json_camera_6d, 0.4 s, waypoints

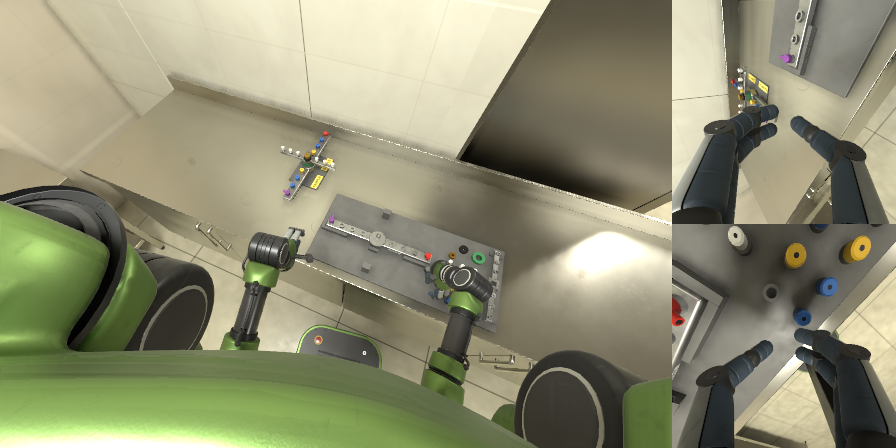R 336 221 867, 3 53 85, 32 80 -51, 24, tips 0 -21 145, 12 20 147, -12 20 147. L -124 47 803, 19 -35 92, -16 91 38, 13, tips 0 16 145, 12 -14 146, -12 -14 146. Base. Camera 941, 0 -48 -88
{"right": {"position": [0.336, 0.221, 0.867], "rotation": [0.947, -0.285, 0.150, 0.321, 0.798, -0.509], "gripper": 0.024, "thumb": [0.000, -0.021, 0.145], "index": [0.012, 0.020, 0.147], "middle": [-0.012, 0.020, 0.147]}, "left": {"position": [-0.124, 0.047, 0.803], "rotation": [0.969, 0.215, -0.118, -0.157, 0.913, 0.377], "gripper": 0.013, "thumb": [0.000, 0.016, 0.145], "index": [0.012, -0.014, 0.146], "middle": [-0.012, -0.014, 0.146]}, "base": [0.000, 0.000, 0.000]}

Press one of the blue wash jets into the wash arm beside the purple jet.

{"right": {"position": [0.365, 0.244, 0.866], "rotation": [0.961, -0.243, 0.134, 0.277, 0.811, -0.515], "gripper": 0.024, "thumb": [0.000, -0.021, 0.145], "index": [0.012, 0.019, 0.147], "middle": [-0.012, 0.019, 0.147]}, "left": {"position": [-0.124, 0.047, 0.803], "rotation": [0.970, 0.215, -0.117, -0.157, 0.913, 0.376], "gripper": 0.013, "thumb": [0.000, 0.016, 0.145], "index": [0.012, -0.015, 0.147], "middle": [-0.012, -0.015, 0.147]}, "base": [0.000, 0.000, 0.000]}
